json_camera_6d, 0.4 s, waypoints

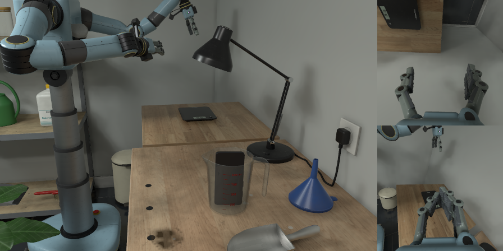R -115 -299 1271, 40 -13 91, 87 -26 -42, 0. L 39 -499 1753, 36 87 35, -14 -32 94, 104. Camera 1361, 0 -95 -33
{"right": {"position": [-0.115, -0.299, 1.271], "rotation": [-0.289, -0.957, -0.012, 0.869, -0.257, -0.424], "gripper": 0.000}, "left": {"position": [0.039, -0.499, 1.753], "rotation": [-0.923, 0.384, -0.011, -0.144, -0.321, 0.936], "gripper": 0.104}}

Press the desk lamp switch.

{"right": {"position": [-0.085, -0.306, 1.255], "rotation": [0.107, -0.909, -0.402, 0.796, 0.321, -0.513], "gripper": 0.000}, "left": {"position": [0.039, -0.499, 1.754], "rotation": [-0.923, 0.384, -0.011, -0.144, -0.321, 0.936], "gripper": 0.104}}
